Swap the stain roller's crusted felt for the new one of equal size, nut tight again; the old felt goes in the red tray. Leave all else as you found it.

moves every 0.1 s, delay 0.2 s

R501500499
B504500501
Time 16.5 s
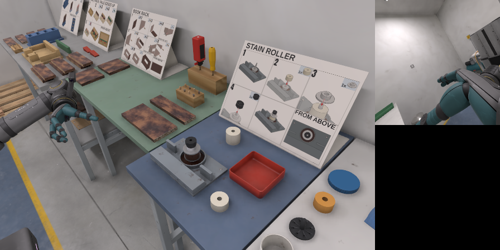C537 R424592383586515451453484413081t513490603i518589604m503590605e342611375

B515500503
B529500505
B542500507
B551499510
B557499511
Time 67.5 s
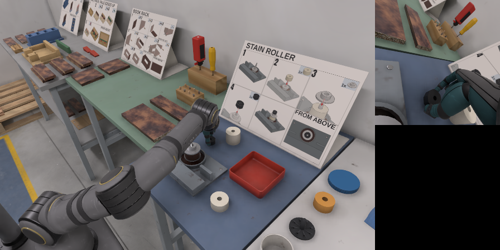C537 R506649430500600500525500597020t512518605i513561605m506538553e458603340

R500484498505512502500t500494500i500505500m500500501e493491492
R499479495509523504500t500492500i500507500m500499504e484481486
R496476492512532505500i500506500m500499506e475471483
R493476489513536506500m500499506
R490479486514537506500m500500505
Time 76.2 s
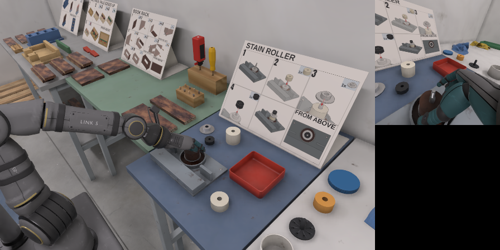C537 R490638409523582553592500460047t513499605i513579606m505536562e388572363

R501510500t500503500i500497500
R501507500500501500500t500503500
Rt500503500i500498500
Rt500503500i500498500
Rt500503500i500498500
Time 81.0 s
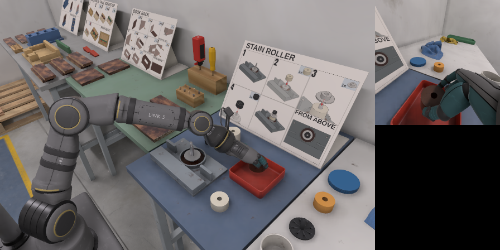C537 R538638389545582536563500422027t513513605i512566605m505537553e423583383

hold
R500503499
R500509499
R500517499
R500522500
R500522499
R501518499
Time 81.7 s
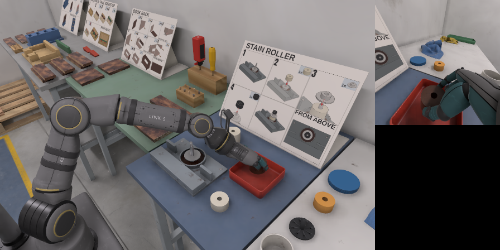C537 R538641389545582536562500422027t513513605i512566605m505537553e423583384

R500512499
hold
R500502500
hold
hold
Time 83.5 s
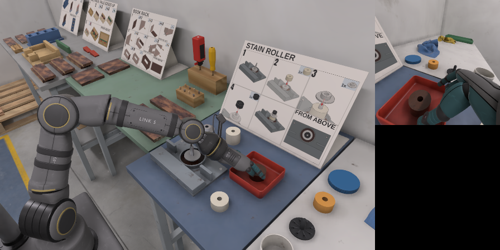C537 R529639382545582536563499422052t513496605i513583605m505536560e413577379

R454505465
R463509473
R475511481500500501500
R486509489
hold
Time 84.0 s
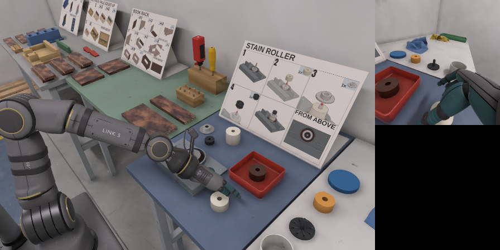C537 R511639368545582536563500422052t513495605i513583606m505536562e400573371

hold
hold
hold
R501507500t500504500i500496500
R501514500
R501519500i500496500
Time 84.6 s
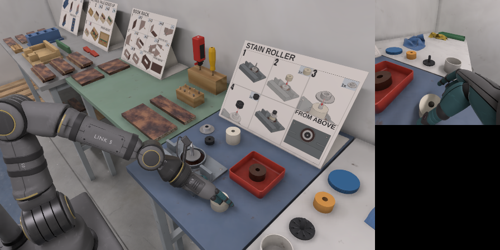C537 R508642365544582536563500422052t513495605i513583606m505536562e398573370

R500519500t500503500i500496500
R500514500t500503500i500496500
Rt500503500i500496500
Rt500503500i500496500
Rt500503500i500496500
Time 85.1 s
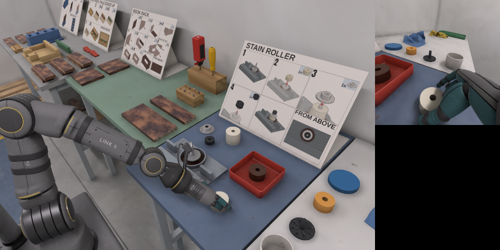C537 R508648365544582536563500422043t513501605i513575606m505536562e401573373

Rt500503500i500496500
Ri500496500
Rt500503500i500496500
Ri499496500
Rt500503500i499495500
Rt500503500i500495500
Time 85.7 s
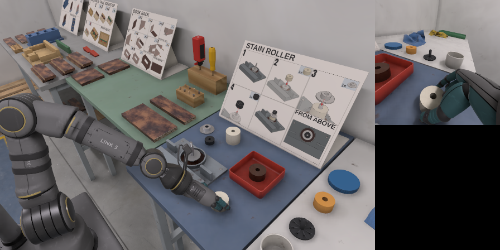C537 R508649365544582536563500422035t513505605i513569606m505536562e401573373

Rt500503500i500495500
Rt500500499i500498500
Rt500505500i500494499
Rt500511499i501489498m500500497
R501496501t501514499i502486497
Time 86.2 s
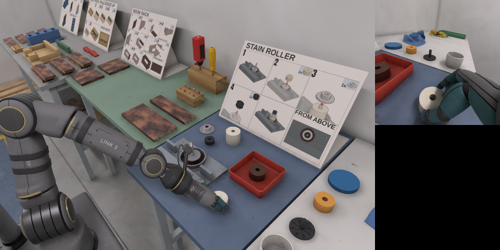C537 R508649365544582536563500422031t513507604i513564606m505536562e401573373

R500489502500499500500
R498479509500497500500t501516498i502485497m500500497
R494471519500492500500
R490468530500488500500m500500497
R486469540500486501500
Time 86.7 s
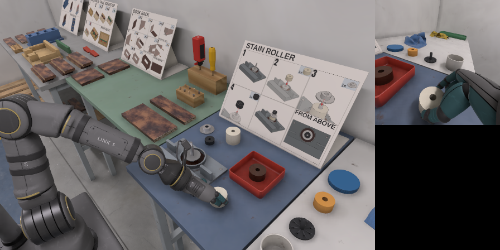C537 R507644367543582536564500423029t513509604i513562605m505536558e399573372

R484471547500485501500t501515499m500500497
R483473551500484500500
R483476552500483500500
R483477553500483500500
R483480552500484500500i501485497m500501499
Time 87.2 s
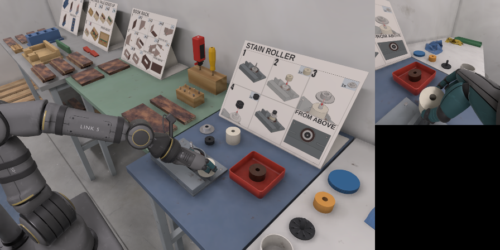C537 R499631387534583545580500440029t513509605i513563605m505536554e388572364

R484483550501485500500
R486490542501487500500
R490498532501490500500
R494503520500494501500
hold
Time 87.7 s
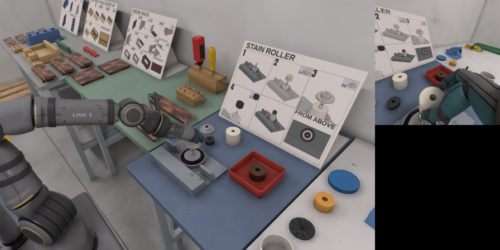C537 R492625405525582551590500456029t513509605i512562605m505537553e385572361

hold
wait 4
R502500499
hold
hold
R501500500
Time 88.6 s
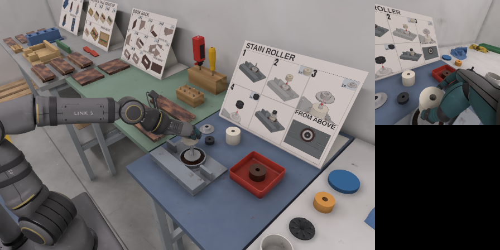C537 R491626409522583552592501460029t513509605i512562605m505537553e386572361

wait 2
R500506500
R499512500
R500518500
R500521500
R501522500
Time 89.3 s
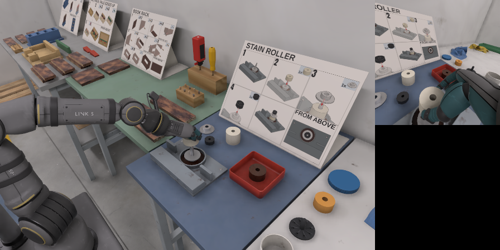C537 R491627409522583552592500460029t513509605i512562605m505537553e386572361

R500522500
R501522500
R501521500
R501517500
R500513499
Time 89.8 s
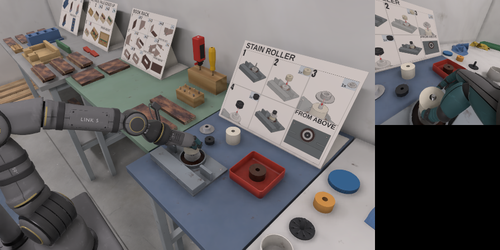C537 R491637409522583552592500460029t513509605i512562605m505537553e389572364

R500508499
hold
R501501500
hold
hold
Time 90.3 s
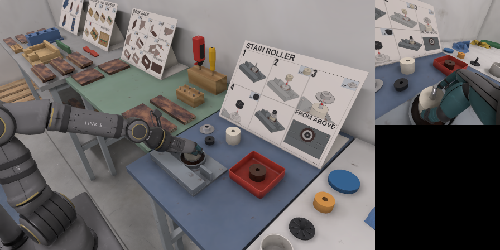C537 R491641409522583552592500460029t513508605i512562605m505537553e390572365

hold
Rt500508500i501493499
R501500500500499500500t500501500i500499500
Rt500499500i500501500
R501499500500500500500t500499500i500502500
R501494500t500498500i500502500
R501487500t500497500i500503500
R500478500t500493500i500510500m500499503
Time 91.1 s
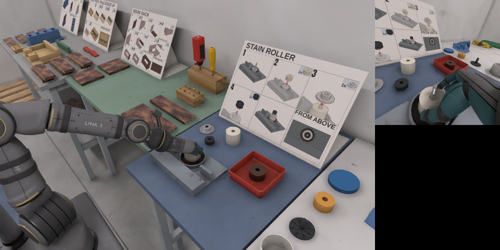C537 R491641409522583552592500460033t513506605i512565605m505537553e390572365

R501473501t500496500m500500505
R503476507500499500500t499499500m500500505
R506483515t499502500m500500505
R511493527501497499500m500500504
R515501538502496499500t500502500m500500503
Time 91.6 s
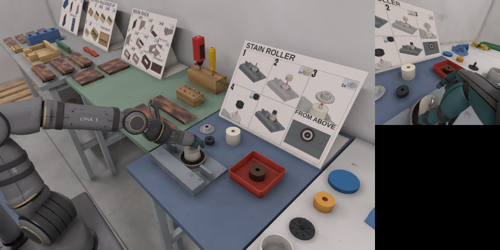C537 R491632410522583552592500461042t513502605i512574605m505537558e389572363

R518506544502495499500m500500502
R518507547502495499500
R519509548503495499500
R519512551503495499500
R520517551503495499500
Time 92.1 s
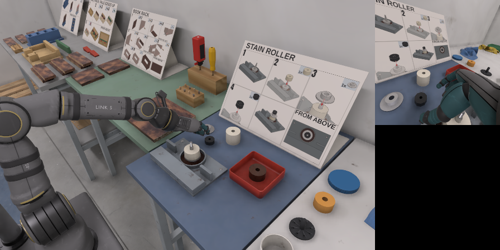C537 R496633424520582554594500465040t512504605i512575605m505537562e398572368

R519520549502495499500
R516521540502496500500
R511520528501497500500
R507516516501498500500
hold
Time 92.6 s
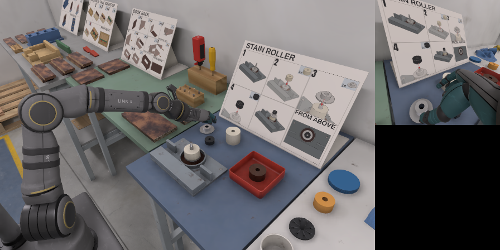C537 R503640447517580558596500472040t512504605i512575605m505537562e408580384

hold
hold
R500500500
hold
hold
R500501500t500498500
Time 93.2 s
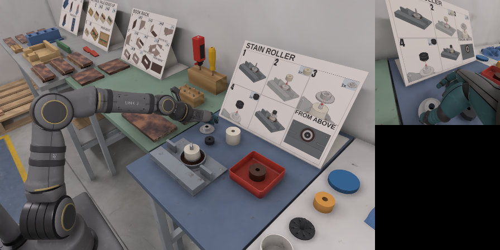C537 R504643450517579559596500473040t512504605i512575605m505537562e409581386

R500507500t500503500i500496500
R500513500
R500518499t500503500i500496500
R500518499t500502500i500496500
R500513499t500502500i500495500
Rt500503500i500495500
